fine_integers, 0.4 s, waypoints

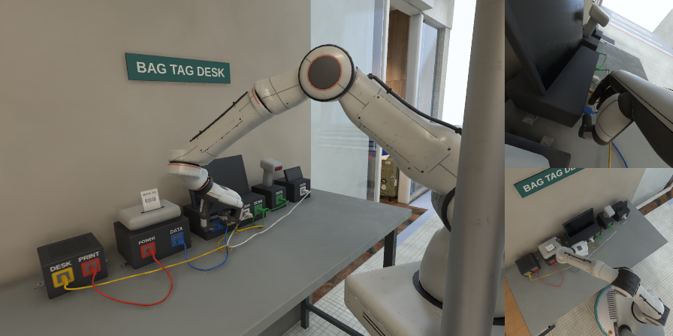R 559 410 892, 21 9 -97, 40 -92 0, 14, tips 24 41 155, 24 92 157, 9 61 105, -14 56 93, -30 55 84. Base. Camera -297 494 1268, 95 -23 -20, -24 -97 -5
55941,40971,89158,-30114,-6330,-3435,1393,2406,4150,15479,2435,9203,15671,854,6143,10473,-1412,5606,9272,-3028,5504,8435,0,0,0

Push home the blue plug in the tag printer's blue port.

49695,43547,92825,-30096,-6486,-3323,1372,2416,4162,15480,2418,9189,15649,841,6178,10524,-1442,5634,9320,-2990,5501,8434,-14,-7,0
